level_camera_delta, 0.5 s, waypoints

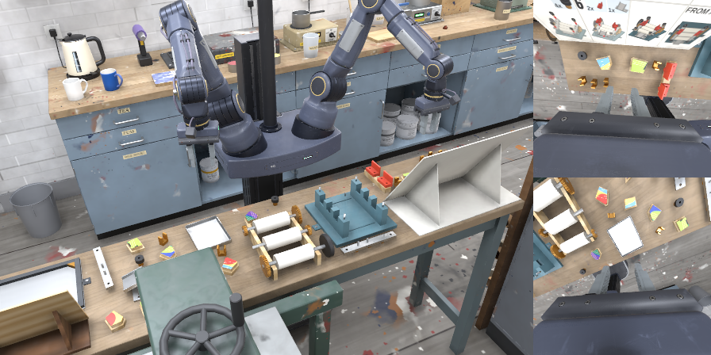R -215 690 1096, 0 100 1, -100 0 -5, 44. L 525 770 1379, 0 100 0, -93 0 -37, 31. Base. Camera 964, -3 57 82, 100 5 0

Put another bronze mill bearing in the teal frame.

R373657466500559501482 L566621598500500500495 B500500500
